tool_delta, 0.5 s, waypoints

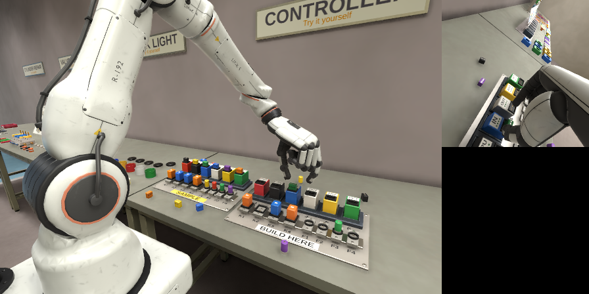R 233 286 634, 2 100 -2, 83 -3 -56, 27, tips 21 32 177, 21 100 178, 9 62 96, -14 58 85, -31 57 79. Base. Camera 1150, -1 28 96, 100 4 0

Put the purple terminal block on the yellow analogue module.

R579569536503501492498t501502500i500500500m499500508r500499509l500500504 B500500500
